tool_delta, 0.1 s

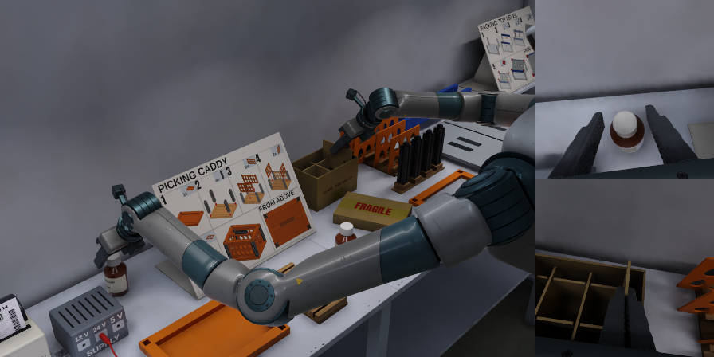R 189 854 1688, -45 77 46, 71 0 70, 3. L -403 878 1192, -47 76 45, 69 0 72, 62. Base. Camera 985, -1 49 87, 100 3 0

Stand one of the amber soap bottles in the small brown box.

R474500530500500500497 L499499502500500500460 B500500500
